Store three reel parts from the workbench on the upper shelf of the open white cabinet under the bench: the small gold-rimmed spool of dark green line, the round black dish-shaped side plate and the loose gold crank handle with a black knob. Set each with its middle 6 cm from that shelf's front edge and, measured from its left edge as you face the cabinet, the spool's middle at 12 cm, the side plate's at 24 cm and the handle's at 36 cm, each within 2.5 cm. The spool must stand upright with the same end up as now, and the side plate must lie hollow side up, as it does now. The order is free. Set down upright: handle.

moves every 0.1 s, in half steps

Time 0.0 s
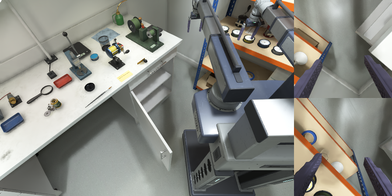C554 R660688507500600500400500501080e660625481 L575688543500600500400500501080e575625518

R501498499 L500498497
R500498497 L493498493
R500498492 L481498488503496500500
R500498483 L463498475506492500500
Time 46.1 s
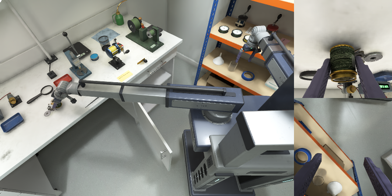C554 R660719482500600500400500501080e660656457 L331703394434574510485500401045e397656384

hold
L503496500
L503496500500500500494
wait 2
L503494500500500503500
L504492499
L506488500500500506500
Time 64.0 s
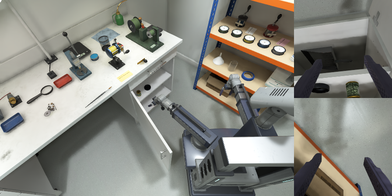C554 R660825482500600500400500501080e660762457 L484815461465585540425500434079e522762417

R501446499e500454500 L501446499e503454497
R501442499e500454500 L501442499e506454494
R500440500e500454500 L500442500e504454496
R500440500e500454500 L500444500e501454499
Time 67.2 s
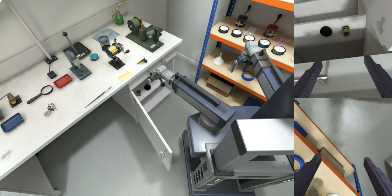C554 R660745482500600500400500501080e660682457 L484735461464584541425500434079e523682416

R500444500e500454500 L500448500e499454501
R500450500e500454500 L501454499e494454503
R501458499e500460500 L501462499e496460504
R500470500e500472500 L500472500e497472503
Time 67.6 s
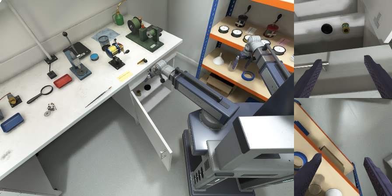C554 R660735482500600500400500501080e660672457 L484726460465585540425500434079e522672417

R500482500e500482500 L500482500e499482501
R500488500e500490500 L500488500e499490501
hold
hold
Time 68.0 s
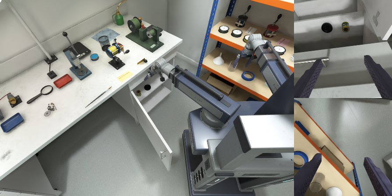C554 R660732482500600500400500501080e660670457 L484723461465585540425500434079e522670417

hold
hold
R500486500e500488500 L501486501e499488501
R500468500e500470500 L501468501e500470500
R500452500e500458500 L500452500e501458499
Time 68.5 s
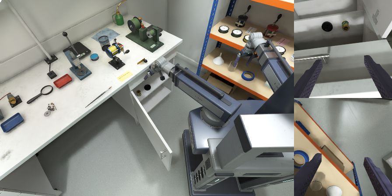C554 R660729482500600500400500501080e660667457 L484719461465585540425500434079e522667417

R503446500e500454500 L501446499e500454497
R503450500e500454500 L501450499e499454499
R500462500e500462500 L500462500e499462501
R500480500e500482500 Le497482503
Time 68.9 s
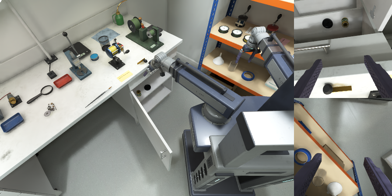C554 R660720482500600500400500501080e660658457 L484710461465585540425500434079e522658417

Re500496500 L500496500
hold
hold
L500494508503500503500
L499488518506500506500
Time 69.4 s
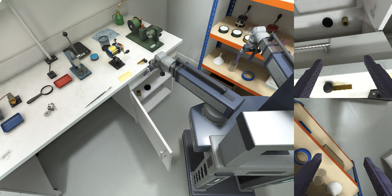C554 R660720482500600500400500501080e660657457 L483710462464584541425500434079e522657417

L496478535512498511500
L494468547517496517500
L495460554520496519500
L495458548520496519500
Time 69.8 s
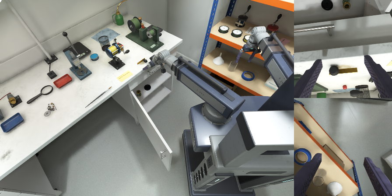C554 R660720482500600500400500501080e660657457 L483704471454574549427500432079e526657420

L498466537516496515500
L499476524510498510500
hold
L500494503501500501500
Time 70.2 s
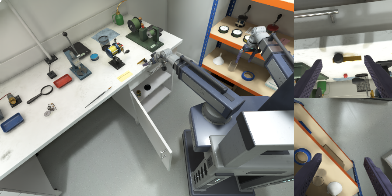C554 R660720482500600500400500501080e660657457 L482700476449568553428500431079e528657422

hold
hold
L500504508497498497494
L498510520496496496500
L492516531491496492500
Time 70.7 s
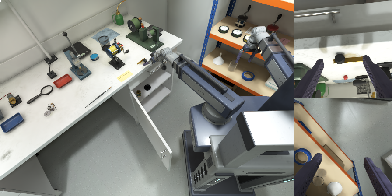C554 R660720482500600500400500501080e660657457 L482701478450570551429500430073e528657425

L487520537490496490494
L484518531490498490500
L483514520493498490494
L485510513496500493500
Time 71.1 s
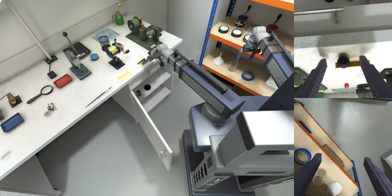C554 R660720482500600500400500501080e660657457 L479705484454576545430500428062e522657434

L487506510496500496494
L493504507497500497500
L497502503499500499494
hold
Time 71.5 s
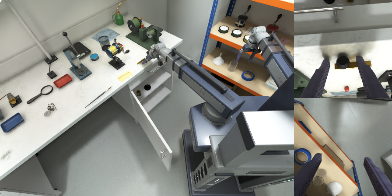C554 R660720482500600500400500501080e660657457 L477706485455578544430500429050e519657437

L500498500
L501498501500500500494
hold
L500498500500500500494
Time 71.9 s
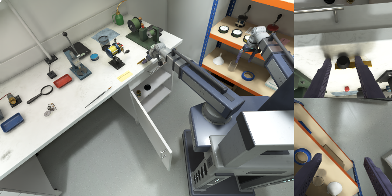C554 R660720482500600500400500501080e660657457 L477706486455578544430500429039e519657438

hold
L500498500500500500494
hold
L501498499500500500494
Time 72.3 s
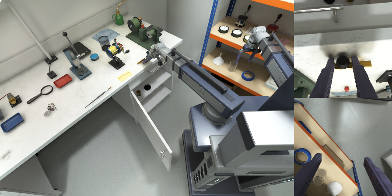C554 R660720482500600500400500501080e660657457 L477706486455578544430500429027e519657438

hold
L500498500500500500494
hold
hold
hold
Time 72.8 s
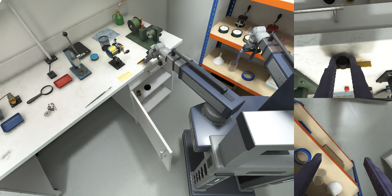C554 R660720482500600500400500501080e660657457 L477706486455578544430500429023e519657438

L503496500501500501494
L506492500503500503500
L506486497506502506500
L507482496507502507500
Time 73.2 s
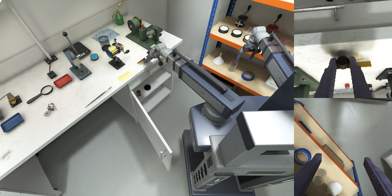C554 R660720482500600500400500501080e660657457 L478705485454576546429500429023e520657436

L506476494510500510500
L508472491512500514500
L517466480514500517500
L528464471513502518500
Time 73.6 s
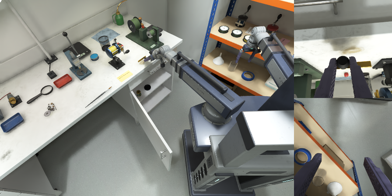C554 R660720482500600500400500501080e660657457 L480699482447566553429500429023e526657430

L538474481496518524500
L545488499475534532500
L544498515462542536500
L543500522460546539500
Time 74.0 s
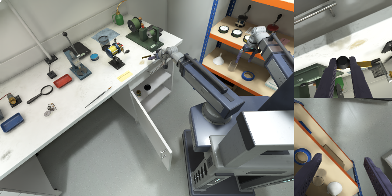C554 R660720482500600500400500501080e660657457 L489697482445563555418471450023e535657426

L541498523460546539500
L543498522460546539500
L544498520460546539500
L544500520460546539500
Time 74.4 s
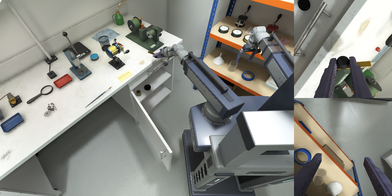C554 R660720482500600500400500501080e660657457 L498697487445563555421439491023e542657429

L546500519458546538500
L546500519460546536500
L546500516460548536500
L547500515458548538500
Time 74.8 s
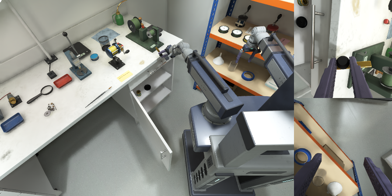C554 R660720482500600500400500501080e660657457 L508697490446564555445424535023e549657432

L547500512458546538500
L548502513458546538500
L550502512460548536500
L548502510461548535500
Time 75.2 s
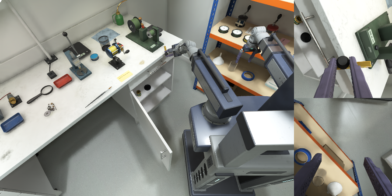C554 R660720482500600500400500501080e660657457 L518698493447565554485429569023e556657434

L543502508464542532500
L535500506469536529500
L527500504478528520500
L518500501485518513500
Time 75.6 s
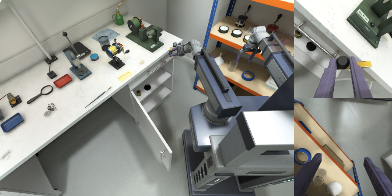C554 R660720482500600500400500501080e660657457 L525698494447566554515444582023e561657435

L510500501492508506500
hold
L500498500500500500500
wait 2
R500502500 L500500500
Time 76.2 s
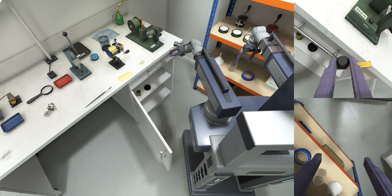C554 R660720482500600500400500501080e660657457 L526698494447566554517446583023e562657435

R500508500e500510500 L500506500e500510500
R500516500e500516500 L500514500e500516500
R500522500e500524500 L500522500e500524500
R500530500e500530500 L500528500e500530500
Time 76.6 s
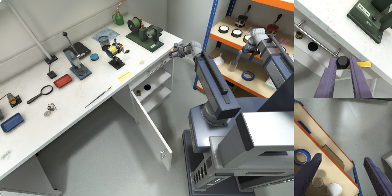C554 R660724482500600500400500501080e660660457 L525702494447566554517446583023e562660435

R500536500e500538500 L500534500e500538500
R500542500e500542500 L500542500e500542500
R500548500e500544500 L500548500e499544501
R500554500e500546500 L501552499e497546503
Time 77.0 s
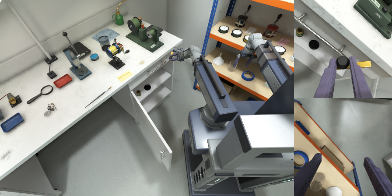C554 R660733482500600500400500501080e660669457 L525712494447566554517447583023e562669436

R500558500e500546500 L501556499e497546503
R501560499e500546500 L500556500e497546503
R501556499e500546500 L500550500e499546501
R500556500e500546500 L500550500e500546500
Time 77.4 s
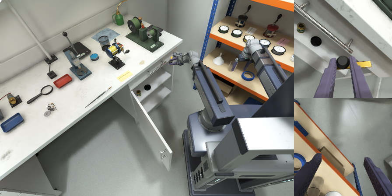C554 R660743482500600500400500501080e660679457 L526722494448567553517447583023e562679436

R500560500e500546500 L501552499e500546500
R500558500e500546500 L500550500e499546501
R499558499e500546500 L500550500e500546500
R500558500e500546500 L500550500e500546500
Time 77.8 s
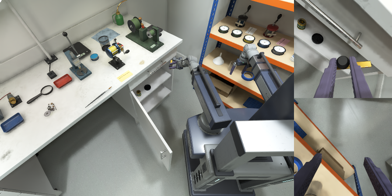C554 R660753482500600500400500501080e660689457 L525732494448567553517447583023e562689436

R500558500e500546500 L500550500e500546500
R500558500e500546500 L501550499e500546500
R500558500e500546500 L501550499e500546500
R500560500e500546500 L499552499e499546501
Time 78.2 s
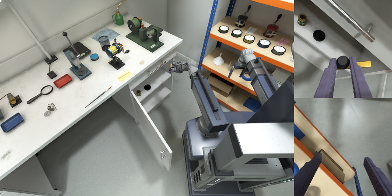C554 R660763482500600500400500501080e660699457 L526742494448567553517447583023e562699436

R501556499e500546500 L500548500e500546500
R501558499e500546500 L500550500e500546500
R500558500e500546500 L500550500e500546500
R500558500e500546500 L500552500e499546501
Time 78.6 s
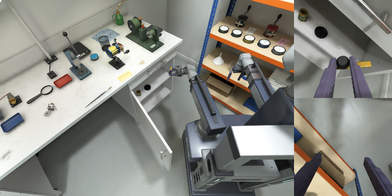C554 R660773482500600500400500501080e660709457 L525752494448567553517447583023e562709436

R500560500e500546500 L500552500e500546500
R500560500e500546500 L501552499e500546500
R500556500e500546500 L500548500e501546499
R500558500e500546500 L500550500e500546500
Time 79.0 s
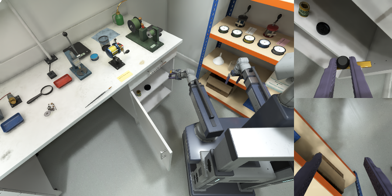C554 R660783482500600500400500501080e660719457 L525762494448567553517447583023e562719436

R500558500e500546500 L500552500e499546501
R500558500e500546500 L500550500e500546500
R500558500e500546500 L500550500e500546500
R500556500e500546500 L501548499e500546500
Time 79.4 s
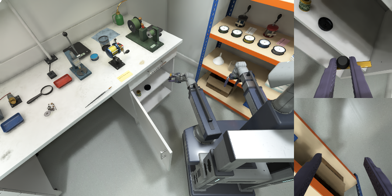C554 R660793482500600500400500501080e660729457 L525772494448567553517447583023e562729436

R500558500e500546500 L501550499e500546500
R500556500e500546500 L500550500e500546500
R500558500e500546500 L500550500e499546501
R500558500e500546500 L500550500e500546500
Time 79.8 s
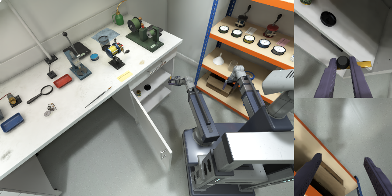C554 R660803482500600500400500501080e660739457 L525782494448567553517447583023e562739436

R500558500e500546500 L500550500e500546500
R501558499e500546500 L500550500e499546501
R501556499e500546500 L500548500e500546500
R500552500e500546500 L500544500e501546499
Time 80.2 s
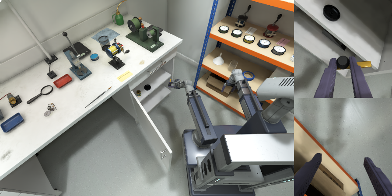C554 R660813482500600500400500501080e660749457 L525792494448567553517447583023e562749436

R500544500e500546500 L500538500e504546496
R499534499e500536500 L501528499e503536497
R499522499e500524500 L501520499e501524499
R500512500e500514500 L500510500e500514500
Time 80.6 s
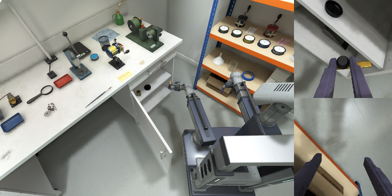C554 R660819482500600500400500501080e660756456 L526798494447566554517446583023e562756435

L500504500
L500500500
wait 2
R500502500 L500500500
R500512500e500514500 L500512500e500514500
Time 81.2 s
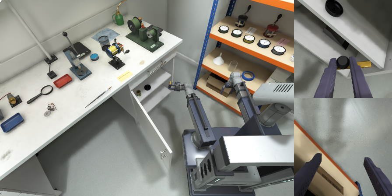C554 R660820482500600500400500501080e660757457 L525799494447566554517446583023e562757435

R500530500e500530500 L500528500e500530500
R500544500e500542500 L500542500e500542500
R500546500e500548500 L500546500e500548500
R500538500e500540500 L500536500e500540500
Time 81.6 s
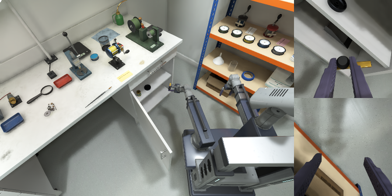C554 R660828482500600500400500501080e660765457 L525806494447566554517446583023e562765435

R500520500e500522500 L500520500e500522500
hold
hold
hold
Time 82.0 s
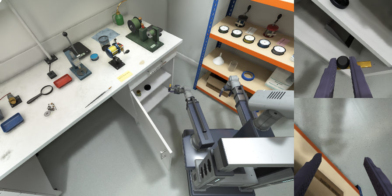C554 R660830482500600500400500501080e660768457 L525809494447566554517446583023e562768436

hold
L494498503496506504500
L489498509492514509500
L478498517486524514500
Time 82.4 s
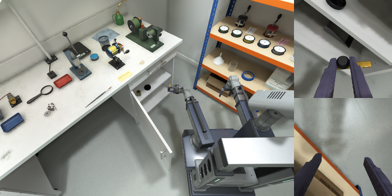C554 R660830482500600500400500501080e660768457 L524809495448566555525450583023e561768436

L468498525481534520500
L455498529475544529500
L450498532471550533500
L441498541471552536500
